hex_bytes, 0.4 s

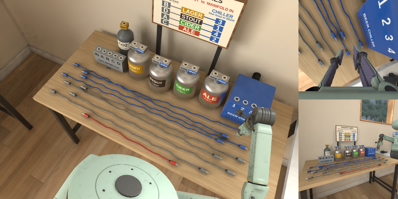R 454 1014 445, 7 98 19, 79 -17 59, 28. Base. Camera 1950, 1 85 52, 100 -1 0

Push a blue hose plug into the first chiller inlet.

5EEAA6AD39AD761421C3E800800800
